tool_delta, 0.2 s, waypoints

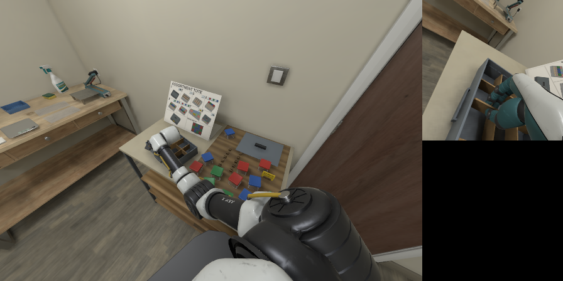R -269 609 550, -5 100 5, -65 -8 75, 0, tips 14 39 124, 23 52 125, 6 54 125, -10 43 56, -22 42 51. Base. Head -40 43. Camera 661, 1 69 72, 100 -1 0

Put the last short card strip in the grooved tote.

R500499515t501510497i499494498m500496498r500500500l501498501 B500500500 E502500
